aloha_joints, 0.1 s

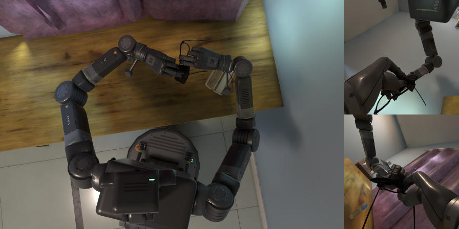R joints 48 20 -26 83 119 -70 -81, 498 -6 331, 17 83 -53, -31 55 78, 0, tips 14 42 123, 22 54 124, 6 57 125, -10 43 56, -22 42 51. L joints 61 35 -59 85 -22 64 65, 442 -2 329, 5 -91 -40, 54 36 -76, 0, tips 13 -35 126, 24 -47 125, 7 -50 127, -10 -43 56, -22 -42 51. Torso joints 311. Base. Camera 186 -44 1313, 9 3 -100, 23 -97 -1
[1.058, 0.605, -1.025, 1.489, -0.383, 1.122, 1.141, 0.00, 0.013, -0.035, 0.126, 0.024, -0.047, 0.125, 0.007, -0.050, 0.127, -0.010, -0.043, 0.056, -0.022, -0.042, 0.051, 0.840, 0.358, -0.455, 1.456, 2.082, -1.215, -1.422, 0.00, 0.014, 0.042, 0.123, 0.022, 0.054, 0.124, 0.006, 0.057, 0.125, -0.010, 0.043, 0.056, -0.022, 0.042, 0.051, 0.311, 0.000, 0.000, 0.000]

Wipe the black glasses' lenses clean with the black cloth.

[1.106, 0.577, -1.038, 1.469, -0.402, 1.120, 1.167, 0.00, 0.016, -0.053, 0.120, 0.022, -0.042, 0.122, 0.006, -0.041, 0.122, -0.010, -0.043, 0.056, -0.022, -0.042, 0.051, 0.841, 0.357, -0.455, 1.453, 2.082, -1.214, -1.422, 0.00, 0.017, 0.057, 0.116, 0.022, 0.048, 0.122, 0.006, 0.049, 0.121, -0.011, 0.042, 0.056, -0.022, 0.042, 0.051, 0.312, 0.000, 0.000, 0.000]
